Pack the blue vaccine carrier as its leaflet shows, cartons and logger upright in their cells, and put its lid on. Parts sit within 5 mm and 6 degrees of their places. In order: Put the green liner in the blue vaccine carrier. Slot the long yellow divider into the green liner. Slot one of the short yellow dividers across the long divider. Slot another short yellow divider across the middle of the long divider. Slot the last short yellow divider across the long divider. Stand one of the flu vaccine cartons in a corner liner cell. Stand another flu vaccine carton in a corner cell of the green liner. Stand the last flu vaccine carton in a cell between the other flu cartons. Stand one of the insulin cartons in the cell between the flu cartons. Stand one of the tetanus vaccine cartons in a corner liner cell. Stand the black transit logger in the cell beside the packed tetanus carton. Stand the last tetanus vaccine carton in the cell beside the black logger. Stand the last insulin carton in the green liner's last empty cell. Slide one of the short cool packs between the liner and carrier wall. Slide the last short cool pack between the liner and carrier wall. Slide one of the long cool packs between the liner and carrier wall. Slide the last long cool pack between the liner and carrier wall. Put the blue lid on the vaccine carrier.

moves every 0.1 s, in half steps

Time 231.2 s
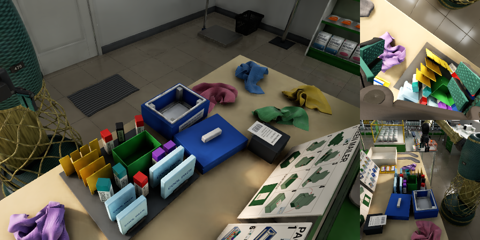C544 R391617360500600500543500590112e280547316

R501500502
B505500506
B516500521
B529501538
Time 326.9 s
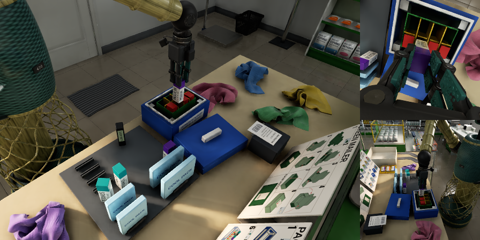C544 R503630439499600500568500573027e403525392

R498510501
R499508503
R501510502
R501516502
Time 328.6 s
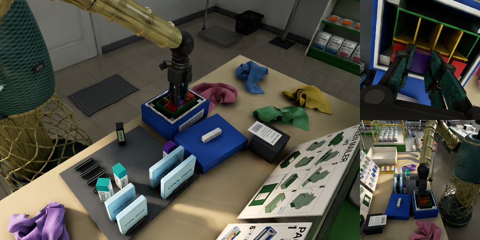C544 R503654439499600500568500573027e411534394

R500500500500500500510
R500500500500500500507
hold
hold
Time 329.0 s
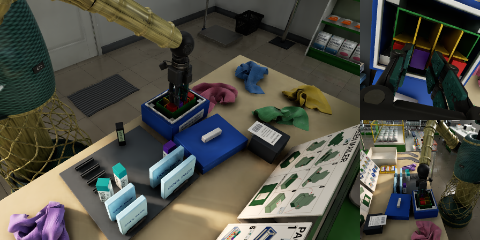C544 R503654439499600500568500573034e411534394

R500496500
R497478497
R490462487
R474464457e467474461
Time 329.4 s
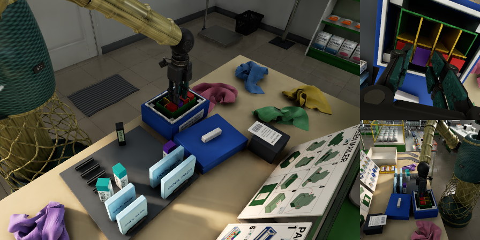C544 R502650438499600500568500573034e409531393

R458480426500502500506e456474438
R450492408e451476431
R447500405e449478432
R446500407e448482435
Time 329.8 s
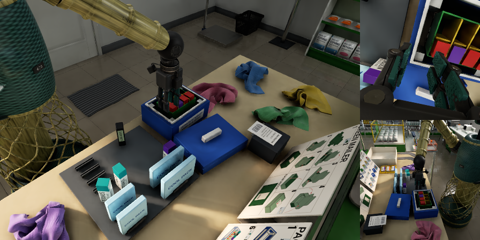C544 R492647420500600500569500573040e398526379

R446500407500502500500e447484437
R448500407e447486437
R447500405e447490437
R448502407e446492440
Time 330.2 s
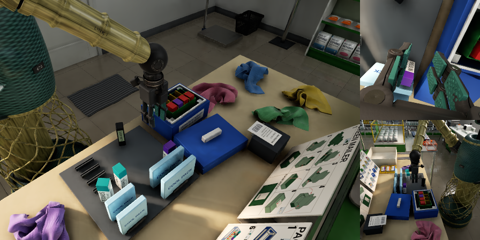C544 R480647400500600501569499572040e386523365

R448500407e444494441
R448500407498502501500e443496443
R448502407e441500444
R446502407499502503500e440502446
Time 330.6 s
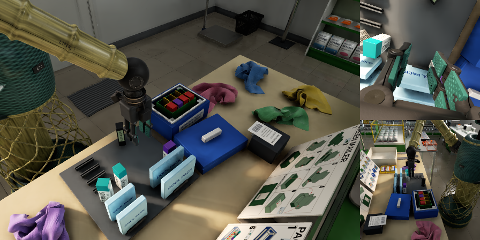C544 R469648379501600501570499571040e373522351

R447500409e438502447
R453502415e445504453
R460506426e452506461
R472514451e473506474
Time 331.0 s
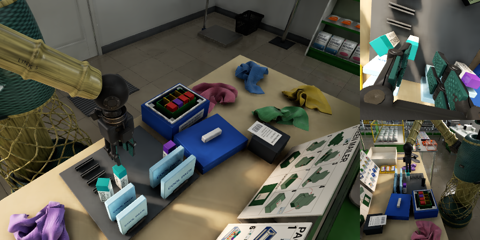C544 R459649363500600501570499571040e361524341

R486516475e491506488
R497512493
hold
hold
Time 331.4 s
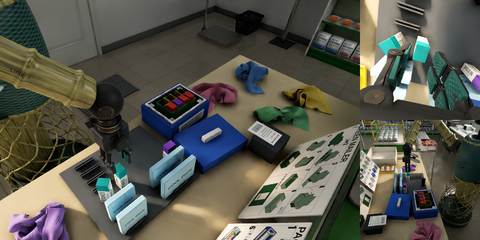C544 R457651358500600500570500571040e360525339

hold
hold
hold
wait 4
R500518504500502500500
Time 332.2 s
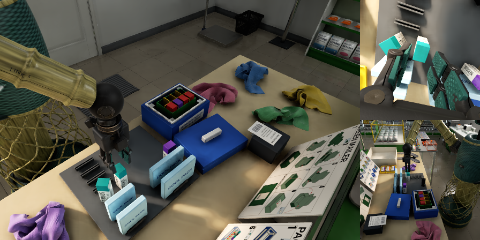C544 R456651358500600500570500571040e360525339

R500536506
R500542504
R499536503
R498524501e510512492
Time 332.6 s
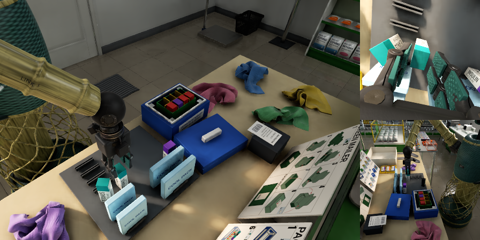C544 R457659358499600500571500570040e365527340

R498514501e504510490
R500506500e500504496
hold
hold
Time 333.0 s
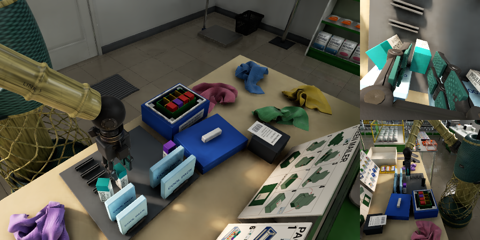C544 R456661358500600500571500571040e365528339

R501498502500500500480
R500500500
hold
hold
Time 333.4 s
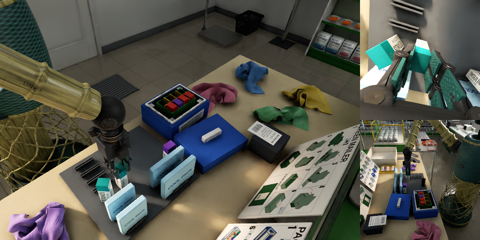C544 R457661358500600500571500571027e365528339

R499496503
R499482503
R500460500500500500504
R500432500
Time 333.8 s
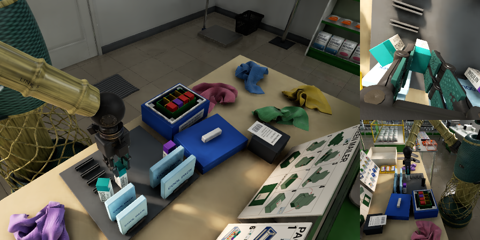C544 R456657358500600500571500570027e363526339

R500410500e456472503
R501396502e451472502
R504396505e456472509
R513408523e478472522
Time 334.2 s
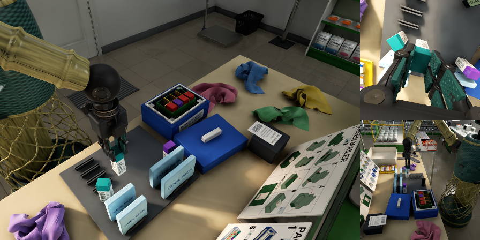C544 R457636359500600501571500571027e353520340

R524426549e503474533
R537458576e533480545
R546486594500498500500e553486552
R548500599e563490555
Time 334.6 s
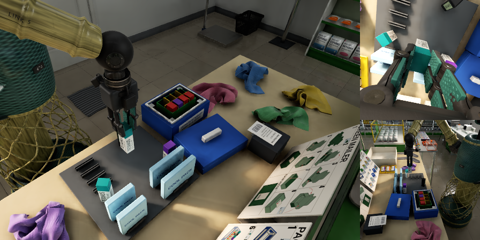C544 R462626370499600500571500571027e359515350

R548502599e561494555
R548500599e561498555
R548500599e560500558
R548500599501498497500e558500559
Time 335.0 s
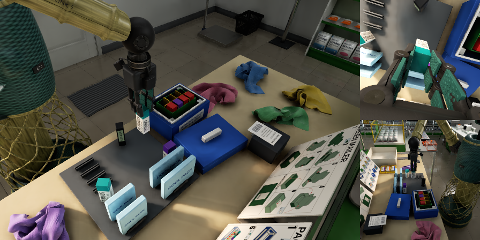C544 R474626394499600500570501571027e372514362

R548502599e557504561
R548500599e558506563
R548500599e556510564
R548500599500498500500e554512565
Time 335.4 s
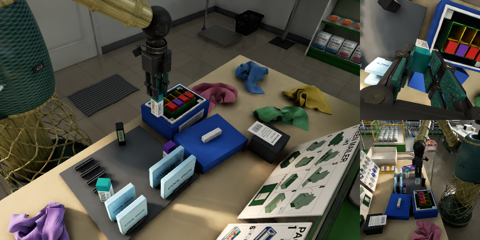C544 R485626416500600500570500572027e384515376

R548502599e554516565
R548502599e550516566
R548502599e548518567
R546500600e546522568
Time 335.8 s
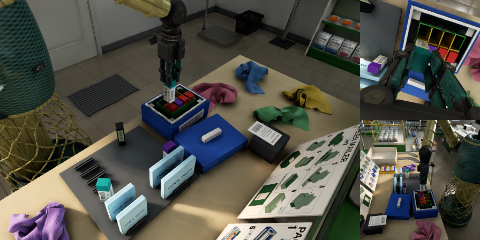C544 R494626434499600500569501572027e396519391

R546500598501498497500e545524568
R543504591e540526564
R537510578e537526556
R524518551
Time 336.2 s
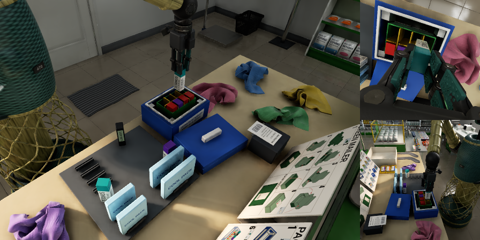C544 R504627454500600500568500573027e405525405

R512522525
R503514507
hold
hold
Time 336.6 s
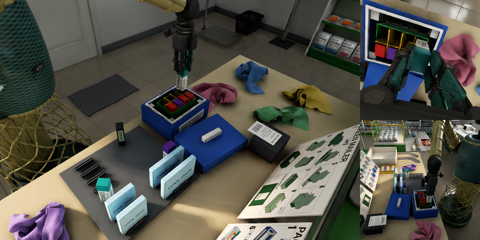C544 R506631460500600500568500573027e408527408

R500498500
hold
hold
R499500498
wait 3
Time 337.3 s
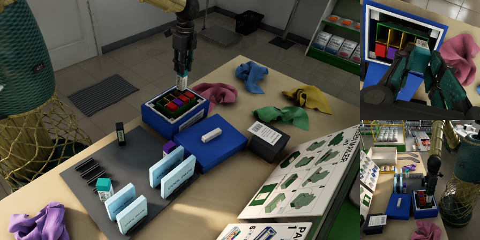C544 R506630459500600500568500573027e408527408

R500504500
R502508499
R502514499
R503518501
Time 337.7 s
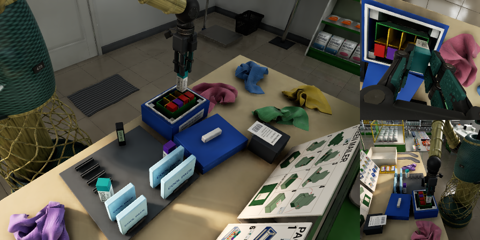C544 R506632459500600500568500573027e408528408

R501526502
R500534500
R497548499
R497562499e521526498
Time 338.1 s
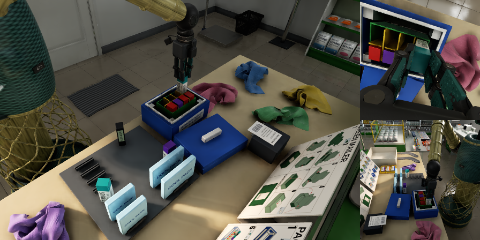C544 R506640459500600500568500573027e411530409

R498566501
R501558502
R499540503
R496524501
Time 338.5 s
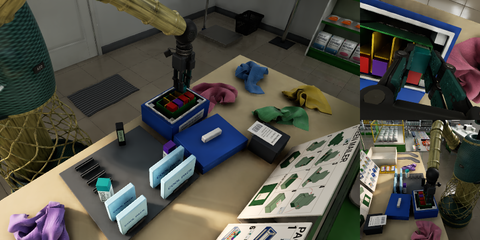C544 R507651459500600500568500573027e415535409

R499510498
hold
hold
hold
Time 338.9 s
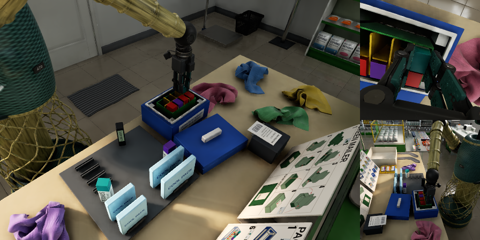C544 R506654459500600500568500573027e415536410

R498498501500500500510
R498500501500500500507
hold
hold
R500496500
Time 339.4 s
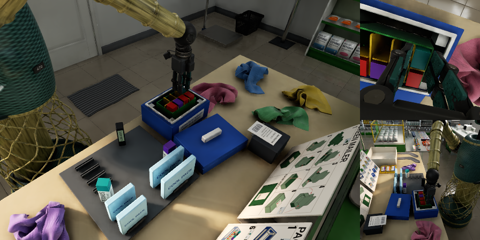C544 R506654459500600500568500573034e415536410

R497478499
R490462491
R465464467500508500500e467464472
R441480444500518500506e453452458
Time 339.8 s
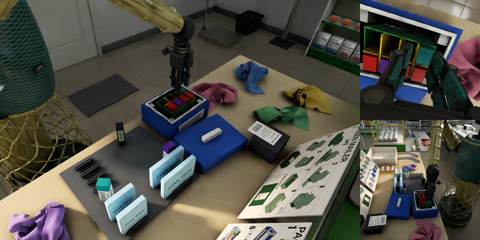C544 R504649458500600500569500573034e411531407

R427490430500522500500e445448455
R422498428501522502500
R422500428501522502500
R424500427499522503500
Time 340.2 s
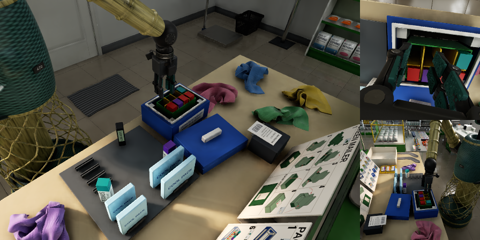C544 R487647441501600501581499559040e399520398

R424500427499522503500e445460464
R422502430500522500500e444464462
R422502428500522500500e443464465
R422500428499522503500e442468469
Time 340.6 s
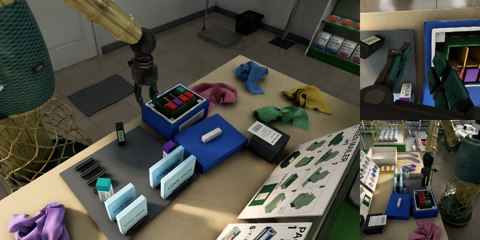C544 R470648426501600501589499545040e386511390

R424500427499522503500
R426502428501522502500
R431504435501520502500
R440506446498518501500e458482482
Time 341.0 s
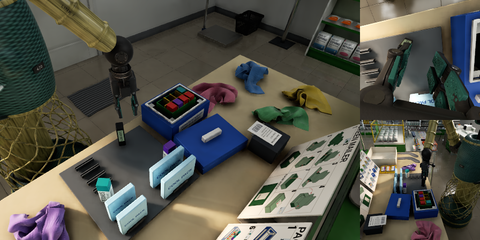C544 R454648411500600501595499530040e373505384

R460512464498512501500e479492491
R480518482e499500498
R493514494e505502502
Re503502503
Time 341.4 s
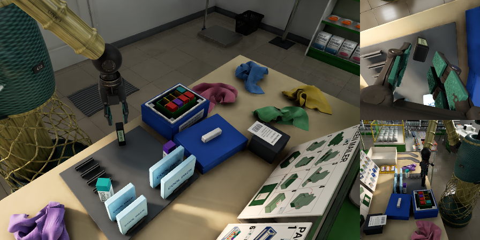C544 R448651405500600501597500525040e371504382

hold
hold
hold
hold
hold
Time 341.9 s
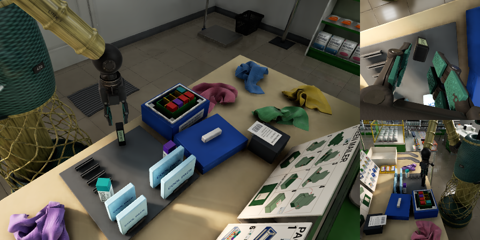C544 R448651405500600500597500525040e371504383

R501518502500498500500
R503536503
R503542501
R503536501
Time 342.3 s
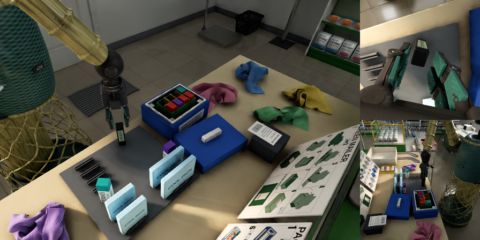C544 R449657406500600501597500526040e375507384

R498524501
R498514501e512508497
R500506500
hold
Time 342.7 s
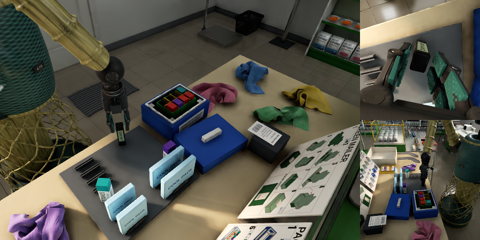C544 R449661406500600500597500526040e378508384

hold
R499498503500500500480
R500500500
R500500500
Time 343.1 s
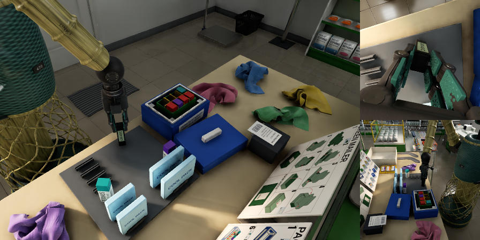C544 R449661406500600501597500526028e378508384

hold
R500490500
R500474500
R501450502
